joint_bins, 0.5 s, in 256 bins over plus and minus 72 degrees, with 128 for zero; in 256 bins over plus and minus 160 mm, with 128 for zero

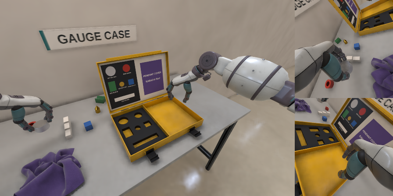R joints 108 46 -73 86 97 -65 -29, 829 -180 131, 0 -1 -100, 44 90 -1, 55, tips 22 20 153, 30 96 154, 6 96 154. L joints -27 92 54 111 94 -50 -7, 643 481 130, -1 1 -100, -88 47 1, 47, tips 22 -22 153, 34 -90 154, 9 -90 155. Torso joints 393. Base. Head 0 35. Camera 239 -1 541, 82 0 -57, -1 -100 0

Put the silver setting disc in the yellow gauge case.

128 128 128 128 128 128 128 119 128 128 128 128 128 128 128 128 128 118 148 133 134 115 136 157 70 128 128 128 128 128 128 128 128 128 128 128 128 128 128 128
